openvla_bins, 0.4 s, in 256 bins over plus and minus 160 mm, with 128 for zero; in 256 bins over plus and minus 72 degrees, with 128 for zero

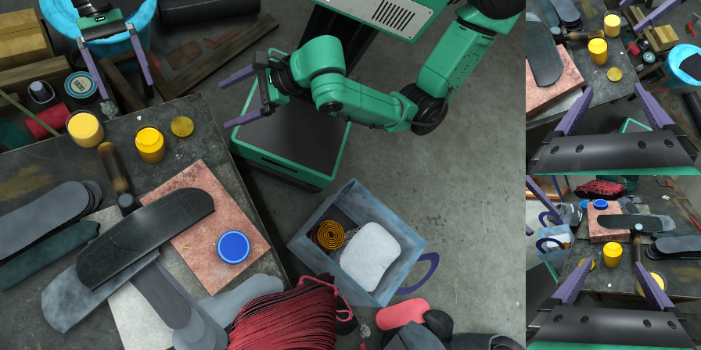R -275 -180 754, 26 89 36, -89 37 -26, 80. L -73 -147 776, -78 22 58, -15 -97 17, 77. Camera 832, 17 -31 -93

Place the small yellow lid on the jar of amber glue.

128 159 140 124 124 107 255 74 132 151 133 133 120 245
